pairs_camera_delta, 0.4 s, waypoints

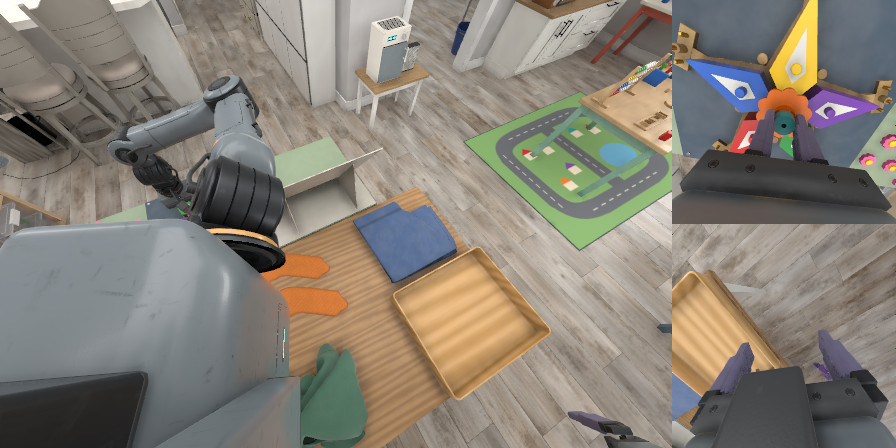R 478 422 413, 14 43 89, 5 90 -44, 94. L -508 -52 807, 0 45 89, -87 44 -23, 28. Base. Head 86 63. Camera 781, 0 -45 -89

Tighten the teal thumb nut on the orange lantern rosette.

R: position x=+0 y=+0 z=+0 | L: position x=+0 y=+0 z=+0 grip=+12 | base forward=+0 left=+0 turn_left=+0.0
